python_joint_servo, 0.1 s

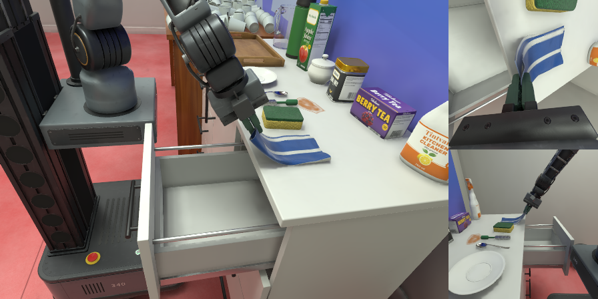R joints 54 15 117 44 37 2, 386 -314 870, 52 0 -85, 85 1 52, 3. Torso joints 369. Camera 219 -758 1158, 19 78 -60, 98 -19 7
arm.servo_j([0.943, 0.253, 2.046, 0.775, 0.653, 0.034])
arm.gripper.move(0.003)
torso.move(0.369)

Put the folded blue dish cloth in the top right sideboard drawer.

arm.servo_j([0.878, 0.214, 1.908, 0.400, 0.823, 0.411])
arm.gripper.move(0.000)
